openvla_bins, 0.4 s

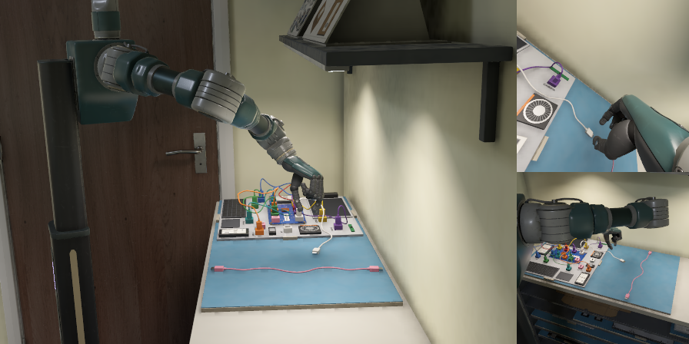R 130 93 1660, -1 100 0, 98 1 -20, 13, tips 15 27 124, 15 66 126, 7 44 74, -10 40 66, -21 39 59. Camera 593, -3 -97 -23

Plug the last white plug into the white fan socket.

135 134 112 78 147 146 35 128 128 128 128 128 128 128 128 128 128 128 128 128 128 128
